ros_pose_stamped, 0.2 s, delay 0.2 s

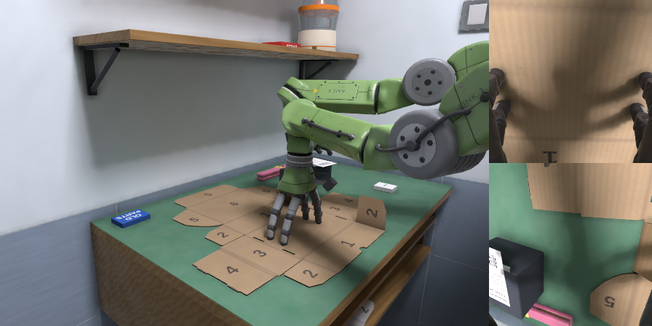R 639 -185 77, 0 -38 -93, 0 93 -38, 126, tips 18 -101 127, 18 101 130, -18 103 129, -18 -102 129. L 537 32 15, 0 0 -100, -1 100 0, 126, tips 18 74 147, 18 -74 147, -18 -74 147, -18 74 146. Base. Camera 135 671 366, 64 -72 -26, -75 -67 1
right_pose: {position: {x: 0.6388, y: -0.1852, z: 0.0773}, orientation: {x: -0.002, y: 0.981, z: -0.192, w: 0.001}}
right_gripper: {position: 0.1261}
right_thumb: {thumb_x: 0.0184, thumb_y: -0.1006, thumb_z: 0.1272}
right_index: {index_x: 0.0184, index_y: 0.1013, index_z: 0.1302}
right_middle: {middle_x: -0.0184, middle_y: 0.1031, middle_z: 0.1286}
right_ring: {ring_x: -0.0184, ring_y: -0.1018, ring_z: 0.1289}
left_pose: {position: {x: 0.5366, y: 0.0319, z: 0.0146}, orientation: {x: -0.003, y: 1.000, z: -0.001, w: 0.000}}
left_gripper: {position: 0.1261}
left_thumb: {thumb_x: 0.0184, thumb_y: 0.0743, thumb_z: 0.1466}
left_index: {index_x: 0.0184, index_y: -0.0736, index_z: 0.1469}
left_middle: {middle_x: -0.0184, middle_y: -0.0736, middle_z: 0.1466}
left_ring: {ring_x: -0.0184, ring_y: 0.0739, ring_z: 0.1463}
base: {forward: 0.0000, left: 0.0000, turn_left: 0.000}

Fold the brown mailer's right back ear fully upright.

right_pose: {position: {x: 0.6404, y: -0.1585, z: 0.0465}, orientation: {x: -0.003, y: 0.982, z: -0.190, w: 0.001}}
right_thumb: {thumb_x: 0.0184, thumb_y: -0.1011, thumb_z: 0.1267}
right_index: {index_x: 0.0184, index_y: 0.1023, index_z: 0.1282}
right_middle: {middle_x: -0.0184, middle_y: 0.1142, middle_z: 0.1116}
right_ring: {ring_x: -0.0184, ring_y: -0.1015, ring_z: 0.1292}
left_pose: {position: {x: 0.5339, y: 0.0338, z: -0.0005}, orientation: {x: -0.001, y: 1.000, z: -0.001, w: -0.001}}
left_gripper: {position: 0.1171}
left_thumb: {thumb_x: 0.0174, thumb_y: 0.0662, thumb_z: 0.1497}
left_index: {index_x: 0.0184, index_y: -0.0676, index_z: 0.1488}
left_middle: {middle_x: -0.0184, middle_y: -0.0706, middle_z: 0.1478}
left_ring: {ring_x: -0.0184, ring_y: 0.0688, ring_z: 0.1478}
base: {forward: -0.0001, left: 0.0000, turn_left: 0.000}
